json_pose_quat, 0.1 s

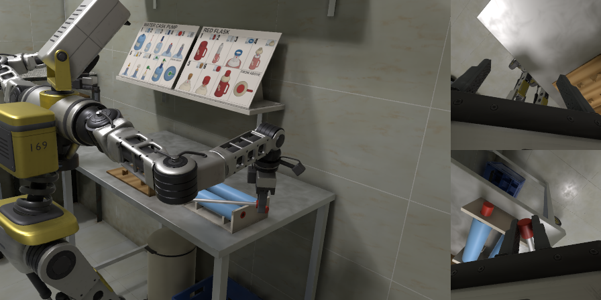R 322 -518 105, 14 11 -98, -75 -63 -18, 21. L 320 370 215, 0 0 -100, 55 -84 0, 110. Base. Camera -499 -1061 573, 73 61 -31, 65 -76 6
{"right": {"position": [0.322, -0.518, 0.105], "rotation": [0.080, -0.903, 0.421, -0.038], "gripper": 0.021}, "left": {"position": [0.320, 0.370, 0.215], "rotation": [0.001, 0.958, 0.287, 0.001], "gripper": 0.110}, "base": [0.000, 0.000, 0.000]}

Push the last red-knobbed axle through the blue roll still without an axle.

{"right": {"position": [0.319, -0.579, 0.104], "rotation": [0.085, -0.851, 0.516, -0.054], "gripper": 0.000}, "left": {"position": [0.320, 0.370, 0.214]}}
